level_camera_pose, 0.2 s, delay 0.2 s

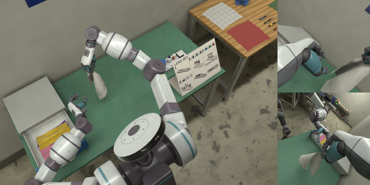R -375 1341 1036, 1 100 0, -52 1 -85, 0, tips 24 55 150, 30 74 153, 7 56 152. L -460 1461 895, 23 34 91, 97 1 -24, 40, tips 21 -28 153, 30 -88 155, 6 -88 155. Base. Camera 1742, -4 85 53, 100 5 0
R406835509501600500448501415000t500500500i500500500m500500500 L385865474523534591597501476040t500500500i500500500m500500500 B500500500

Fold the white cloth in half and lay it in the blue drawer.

Rt499505498i500494498m500499499 Lt500499501
